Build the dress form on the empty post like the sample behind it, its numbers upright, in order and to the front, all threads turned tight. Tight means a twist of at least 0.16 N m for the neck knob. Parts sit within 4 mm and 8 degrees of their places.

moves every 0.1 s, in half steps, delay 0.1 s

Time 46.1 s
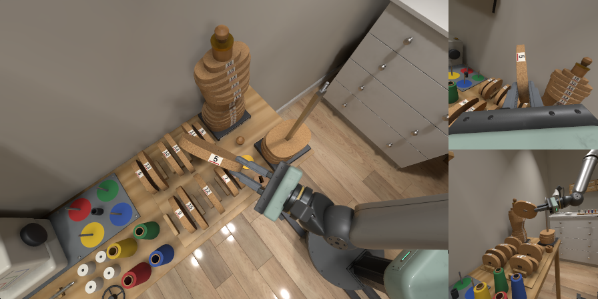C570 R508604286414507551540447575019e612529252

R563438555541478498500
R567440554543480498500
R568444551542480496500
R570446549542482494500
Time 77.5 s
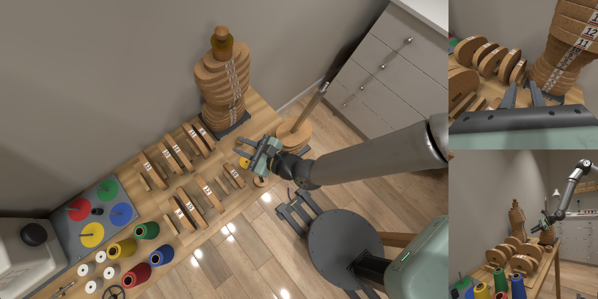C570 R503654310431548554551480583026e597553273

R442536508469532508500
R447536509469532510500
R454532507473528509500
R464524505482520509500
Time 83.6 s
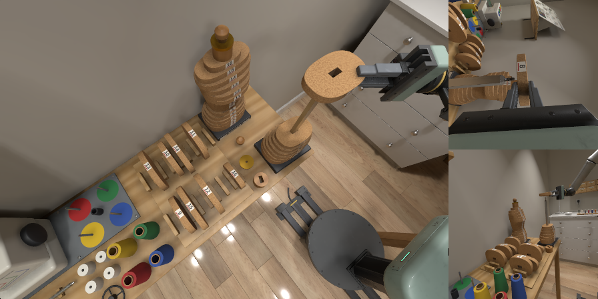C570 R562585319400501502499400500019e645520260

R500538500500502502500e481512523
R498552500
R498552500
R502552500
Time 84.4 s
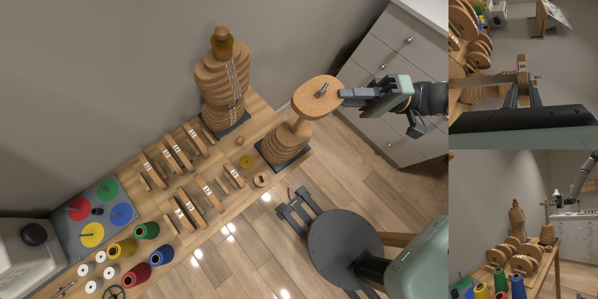C570 R562608319400500503500400499019e636531278

R500598500
R500598502
R500596500e470574561
R500588500500500500510e471570550
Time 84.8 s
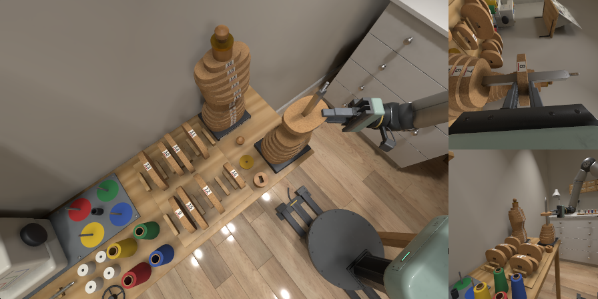C570 R562633319400499503501400499019e630547293

R500568500500500500507
R502544500
R500518500
hold
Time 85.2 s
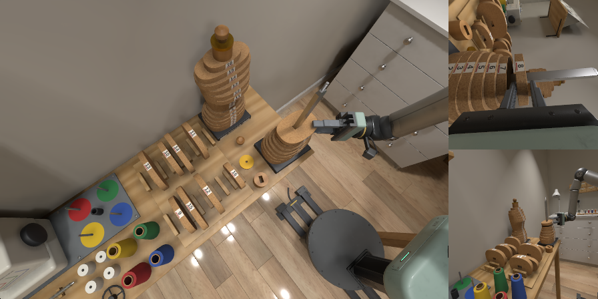C570 R562644319400499503501400499026e627556299

hold
hold
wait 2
R534492496498500499500
R557482488493502498500
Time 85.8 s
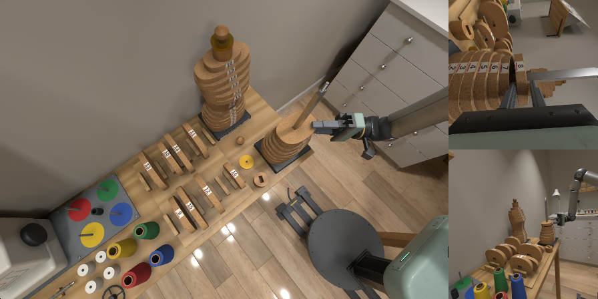C570 R565643318400500503500400500027e629554299

R523458476482506492500
R470438462468510487500
R427456456462514487500
R408480459460516487500
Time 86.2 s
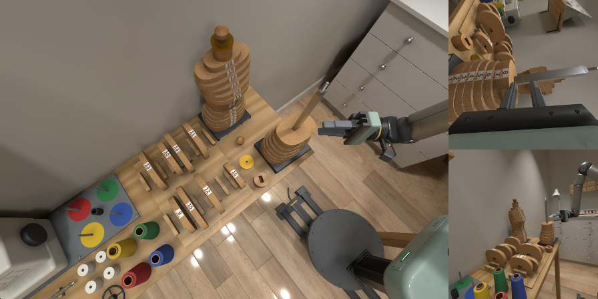C570 R561633311401510509492403522026e630540286

R402496460462520489500e460470444
R402504460462522489500e455480449
R402512460462524489500e456490455
R402516460463526491500e455496458
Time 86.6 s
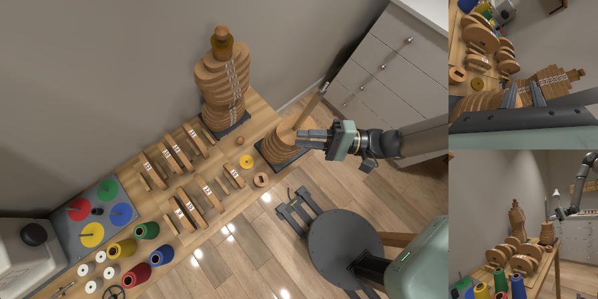C570 R539634303405523520490415551026e621536275

R405520457463528493500
R409522454461530493500
R411524450462532495500
R414526445462532497500
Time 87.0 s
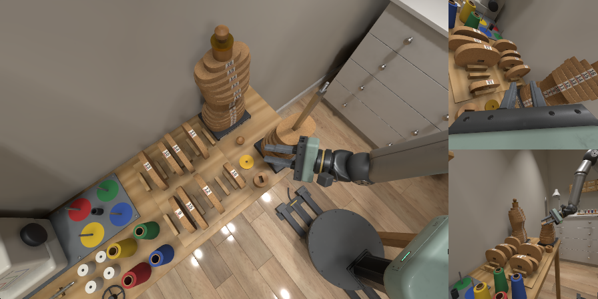C570 R518639292412535532501434575026e610537267

R418530442463532499500
R420532441466534502500e433530453
R423534437468534504500
R426534434468536506500
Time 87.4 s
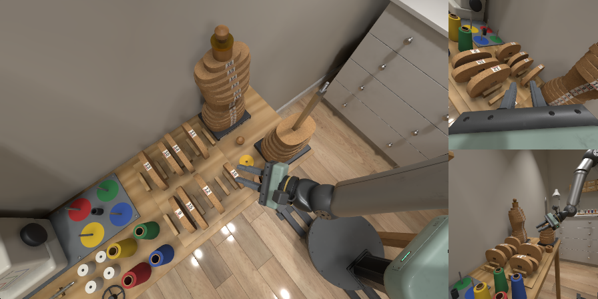C570 R499646278421544542522457587026e595544258

R432536434469538510500
R435538429471540509500
R440540430473540509500
R444540431476540510500
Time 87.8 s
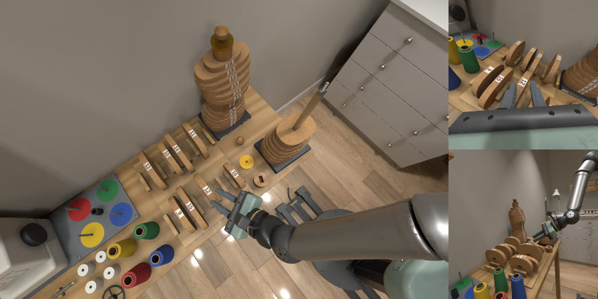C570 R485654263432550554551479584026e582556247

R448542432478542510500
R455542433477542508500
R462536439479536507500
R470528454483528506500
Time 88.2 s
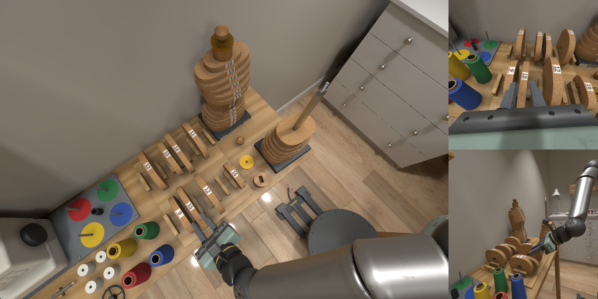C570 R475662250446556562573495568026e571573237

R484516475491516504500
hold
hold
hold
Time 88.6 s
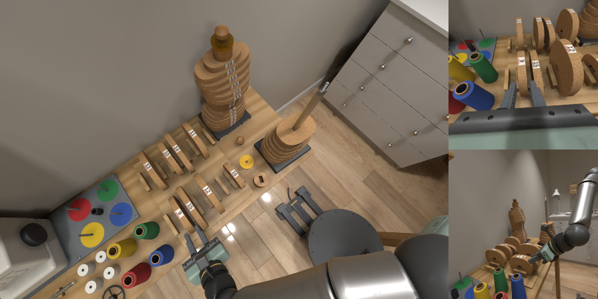C570 R472665245451558564580500561026e569578234

R489510513
R479520524
R478524528
R481522523
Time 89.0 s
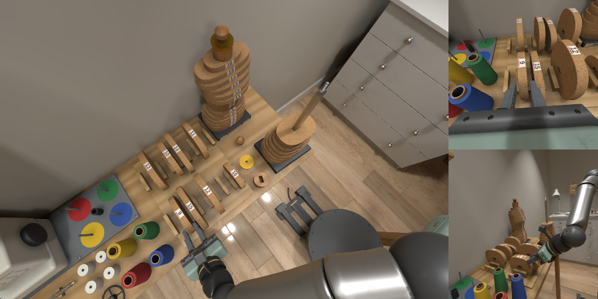C570 R469668248451558564579500561026e568583236

R487514515
R496506507500500500474
hold
hold
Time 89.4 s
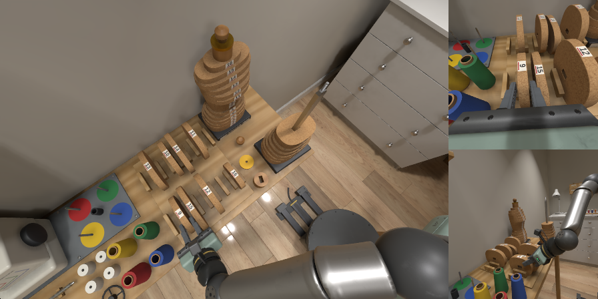C570 R467670251451558564579500561019e567585236

hold
R500494500
R500464500
R500426500502500501500
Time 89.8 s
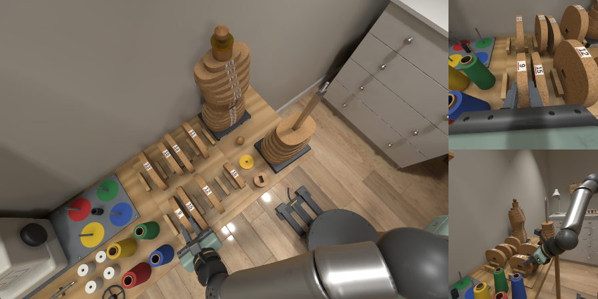C570 R467667251451558564579500561019e568583237

R503400505507496502500
R509394510511490502500
R520394524519484503500
R534402537530478503500
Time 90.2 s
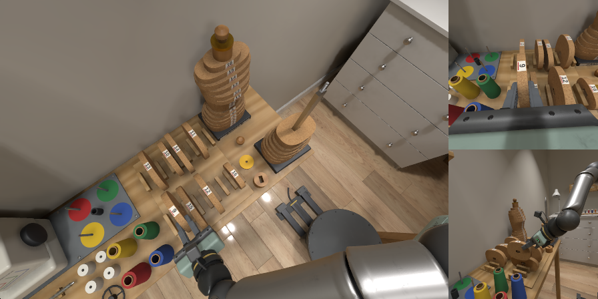C570 R469644254444551566575496566019e575566239

R545410549535476502500
R553416555537476501500
R557424558539476501500
R560430559539476501500
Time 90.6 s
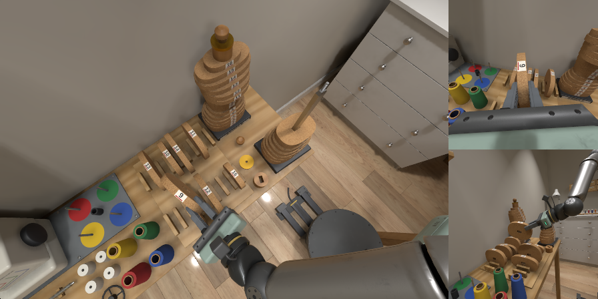C570 R483624267430529565559473576019e587547242

R562432559539476499500
R564430559541476498500
R563432557541478498500
R565434556538478497500
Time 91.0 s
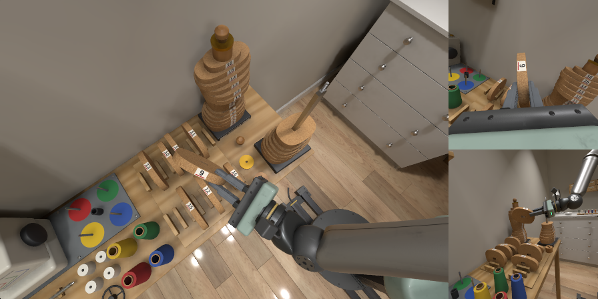C570 R497609280419511557544449574019e601534245

R567436556538478497500
R569438555540478496500
R571440553540478496500
R574442550540478496500
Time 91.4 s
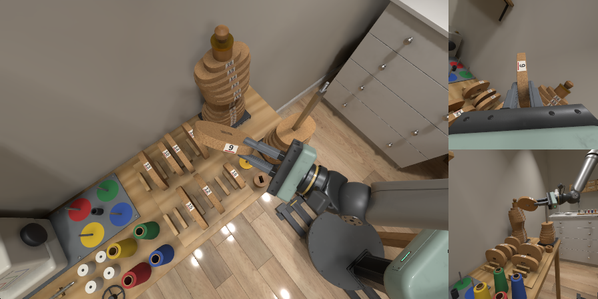C570 R511596291411500546532429563019e617525249

R576444549540480496500
R575446547540480494500
R579452546539480492500
R584460547539480492500
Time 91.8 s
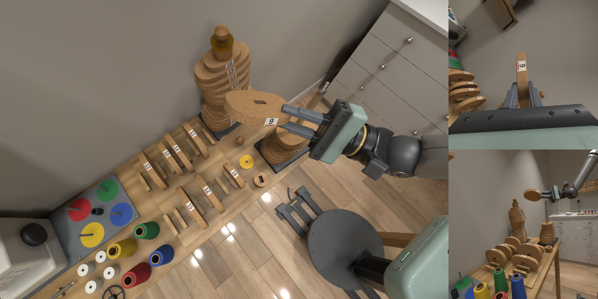C570 R529585302405493530520412542019e631520250

R588470546539480490500
R591484546536480489500e532494506
R591500546536480487500
R590514546536480487500
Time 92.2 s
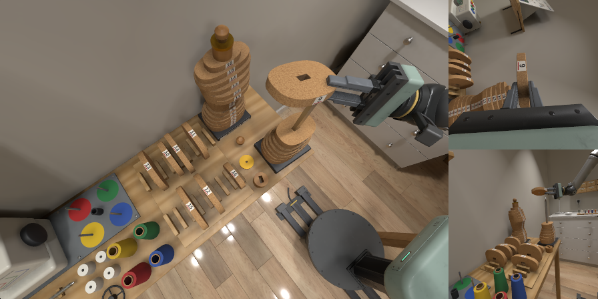C570 R552581313401496511506401514019e640518251

R578522541530482489500
R561524530522486490500
R530514515513492495500
R509504504
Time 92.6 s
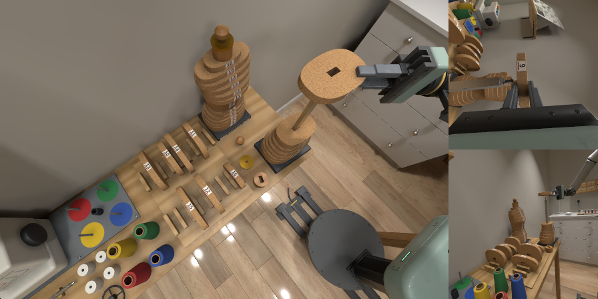C570 R563585319400500502500400500019e641520258

hold
R498500500
hold
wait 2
R498500499
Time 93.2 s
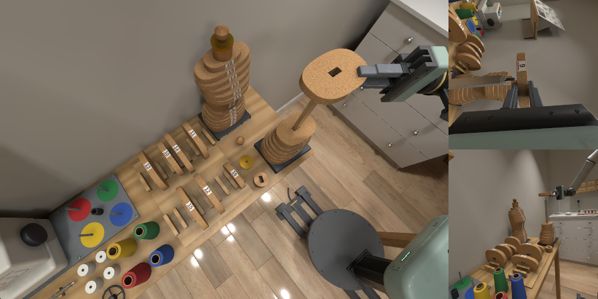C570 R563585319400500502500400500019e641520258

hold
R498500500
hold
hold
R500528500
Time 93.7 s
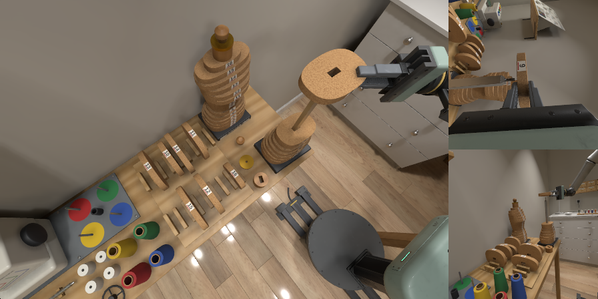C570 R562585319400500502500400500019e641520258

R501554498
R500558500
R500554500
R500564500
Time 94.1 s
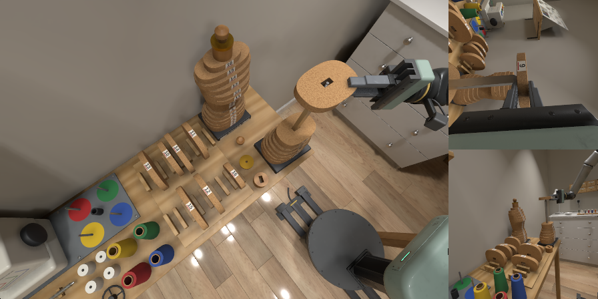C570 R562597318400499502501400500019e636524266

R498586500
R498596500e456552562
R498604500
R498608500
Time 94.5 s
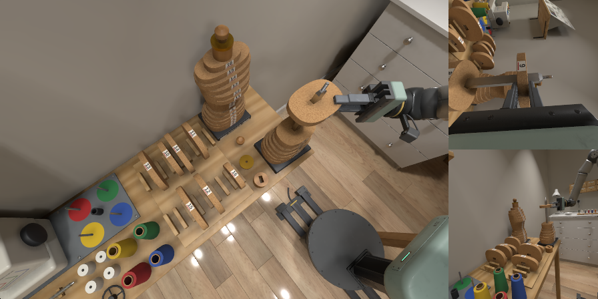C570 R562615318400500502500400500019e627536280

R498604500500500500510
R498586500500500500507
R500564500
R502534500
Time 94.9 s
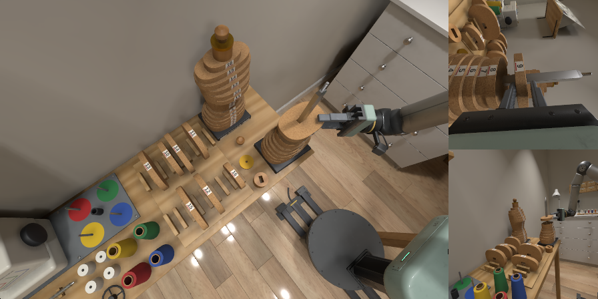C570 R562637318400500502500400500026e622550292

hold
hold
hold
hold
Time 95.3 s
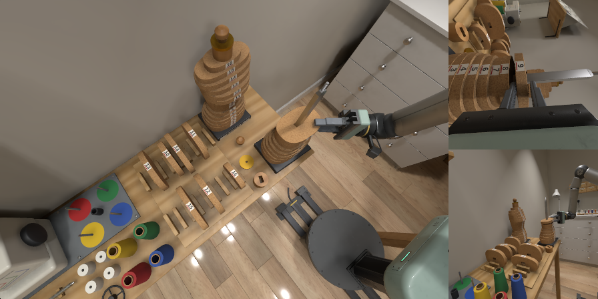C570 R562639318400500502500400500026e621551293

hold
R534498498e509498502
R562492493498502500500e521490503
R536464481487506499500e523460476
R488438466477508497500e514432441
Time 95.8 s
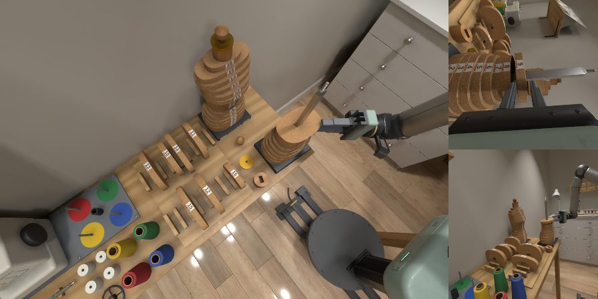C570 R570635317400501505500400504026e625547291

R445446460472512495500e497436429
R420466466470516495500
R407484471470520497500
R404494476470522497500
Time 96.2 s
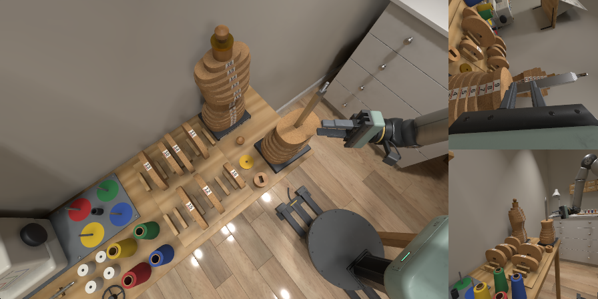C570 R557627310401505514498403524026e622536277

R403502483468522497500
R402508487468524497500
R401516491468528497500
R402520493467530498500e453510468
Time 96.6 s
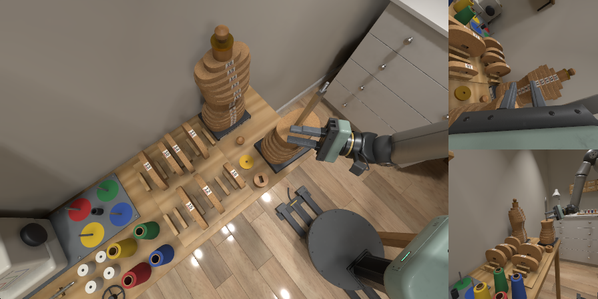C570 R535627306405512529503411546026e615536270

R404522495465530498500e450516471
R406524494465530500500e451520475
R408528494467530500500
R408530494467530500500
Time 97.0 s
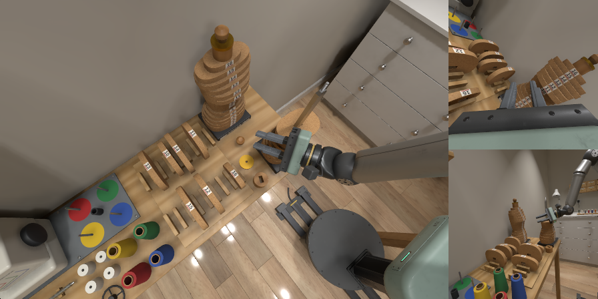C570 R513633304414523545515427567026e603541264

R411532491466532504500
R413534490467532506500
R413536488467530506500
R415538488467530508500
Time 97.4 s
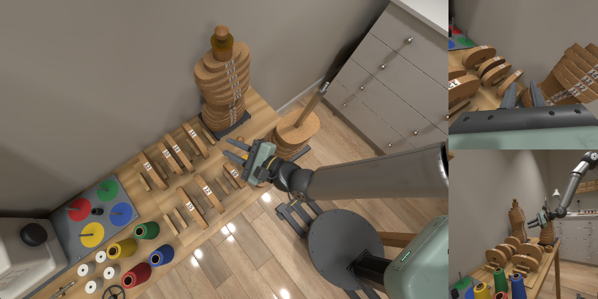C570 R491641302426535557537450578026e591550260

R418540485467530510500
R424542484467530510500
R430542482469532510500
R431546480469532510500
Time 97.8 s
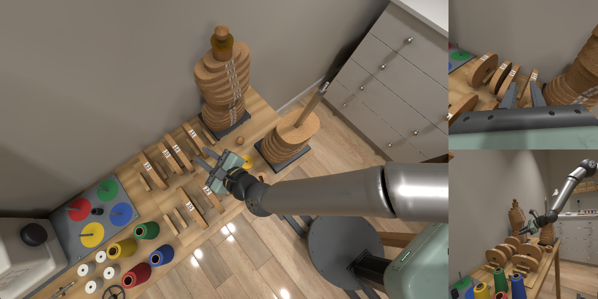C570 R476649298436544563556471578026e579565255

R437548478467530510500
R443548479470530511500
R454542478473526509500
R467536481479520507500
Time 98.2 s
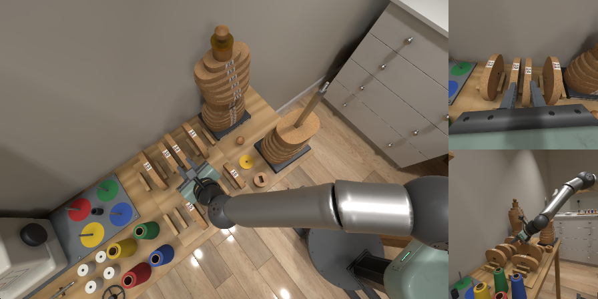C570 R461660292448557564576495565026e571584253

R484518492489512505500
hold
R500500500
hold
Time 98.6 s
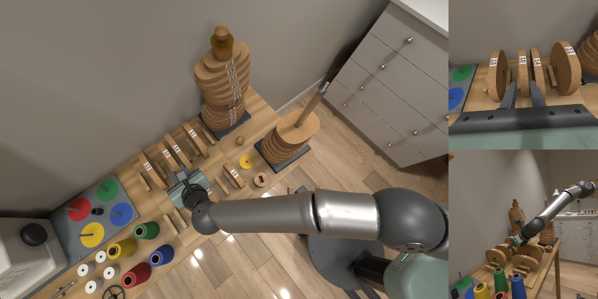C570 R459663291451559564579500561026e569589252

hold
hold
R502500501
R502500501
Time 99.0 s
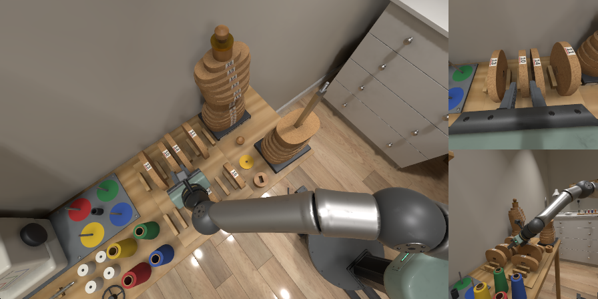C570 R459663291451559564579500561026e569589252

hold
hold
R493512512
R483522525
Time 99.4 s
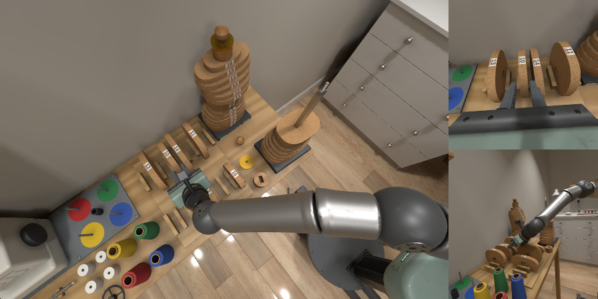C570 R458663292451559564579500561026e569591252

R478526528
R479522524
R487516515
R496506507500500500474
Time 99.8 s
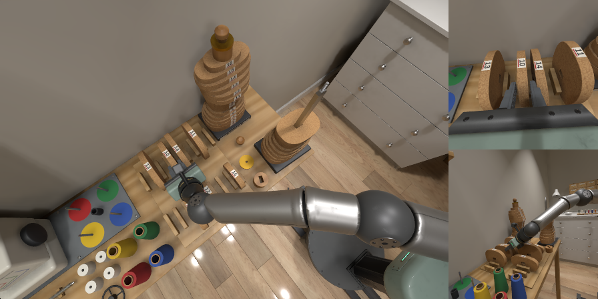C570 R454669298451559564579500561026e568602252

hold
hold
hold
R500494498
R500464498
